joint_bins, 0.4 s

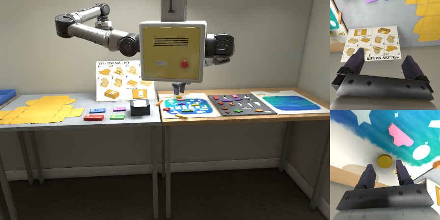R joints 75 6 -105 73 80 -70 13, 527 38 52, 0 0 -100, -85 53 0, 52. L joints 6 102 12 108 108 -103 21, 366 515 447, 0 0 -100, 0 100 0, 94. Torso joints 389. Base. Camera -1267 -189 613, 92 17 -36, 18 -98 -1

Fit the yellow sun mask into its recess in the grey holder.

125 126 127 123 126 130 126 142 128 128 128 128 128 128 128 255 128 128 128 128
